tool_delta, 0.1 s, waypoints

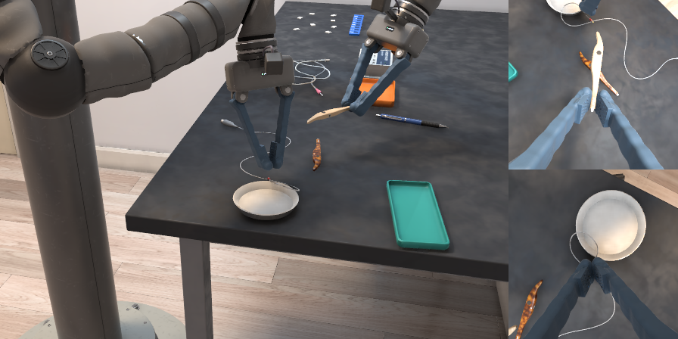R 26 446 840, 12 95 -29, -92 -1 -40, 0. L 177 405 974, -51 79 -33, -54 0 84, 6. Camera 487, 0 48 88, 100 0 0

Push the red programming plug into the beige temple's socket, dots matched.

R492497510497519509501 L499499500499500501494
